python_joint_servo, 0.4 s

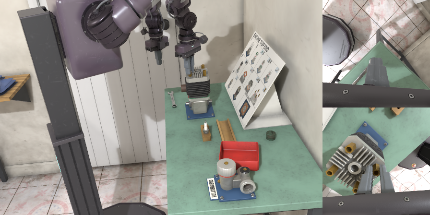R joints 121 5 -128 104 -50 22 -107, 429 -4 211, 0 0 -100, -92 -40 0, 12. L joints 107 63 -126 109 -68 0 -122, 428 321 151, 0 0 -100, 97 25 0, 0. Torso joints 811. Base. Camera -166 -1191 755, 31 83 -47, 91 -41 -11
right.servo_j([2.104, 0.085, -2.227, 1.812, -0.870, 0.383, -1.867])
right.gripper.move(0.012)
left.servo_j([1.865, 1.104, -2.198, 1.904, -1.185, 0.005, -2.126])
left.gripper.move(0.000)
torso.move(0.811)
base.move(0.000, 0.000, 0.000)

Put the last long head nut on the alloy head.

right.servo_j([1.988, 0.153, -2.095, 1.785, -1.041, 0.310, -1.053])
right.gripper.move(0.000)
left.servo_j([1.868, 1.107, -2.197, 1.906, -1.188, 0.006, -2.127])
torso.move(0.810)
